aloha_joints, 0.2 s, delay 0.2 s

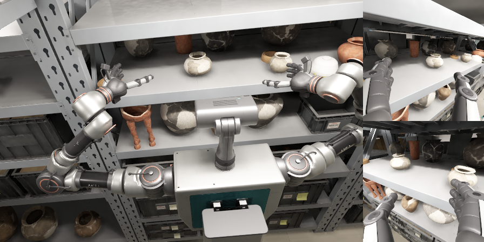R joints 103 70 -21 126 -82 89 -55, 347 -268 1627, 87 44 -23, 46 -88 6, 112, tips 0 -66 145, 23 64 147, 0 64 147, -23 64 147. L joints 99 86 -18 141 102 -63 136, 344 304 1697, 84 -54 -2, -54 -84 0, 126, tips 0 76 145, 23 -74 147, 0 -74 147, -23 -74 147. Torso joints 874. Base. Camera -476 124 2118, 77 1 -63, -5 -100 -8
[1.726, 1.494, -0.321, 2.456, 1.788, -1.104, 2.376, 1.00, 0.000, 0.076, 0.145, 0.023, -0.074, 0.147, 0.000, -0.074, 0.147, -0.023, -0.074, 0.147, 1.801, 1.214, -0.371, 2.200, -1.424, 1.545, -0.952, 0.89, 0.000, -0.066, 0.145, 0.023, 0.064, 0.147, 0.000, 0.064, 0.147, -0.023, 0.064, 0.147, 0.874, 0.000, 0.000, 0.000]

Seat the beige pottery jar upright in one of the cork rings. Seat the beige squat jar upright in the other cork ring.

[1.726, 1.502, -0.321, 2.452, 1.803, -1.130, 2.362, 1.00, 0.000, 0.076, 0.145, 0.023, -0.074, 0.147, 0.000, -0.074, 0.147, -0.023, -0.074, 0.147, 1.816, 1.206, -0.376, 2.196, -1.437, 1.553, -0.949, 0.89, 0.000, -0.066, 0.145, 0.023, 0.064, 0.147, 0.000, 0.064, 0.147, -0.023, 0.064, 0.147, 0.874, 0.000, 0.000, 0.000]
